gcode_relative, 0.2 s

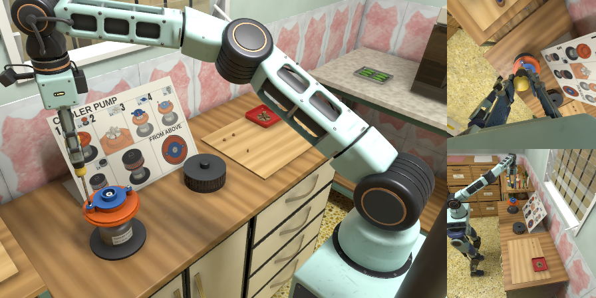R 573 318 1182, 2 -1 -100, 94 -35 2, 32. Base. Camera -81 547 1637, 56 -59 -59, -71 -70 3

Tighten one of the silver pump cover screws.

G91 G1 X0.4 Y0.2 Z3.0 A0.2 B-0.2 C0.6 S23.1
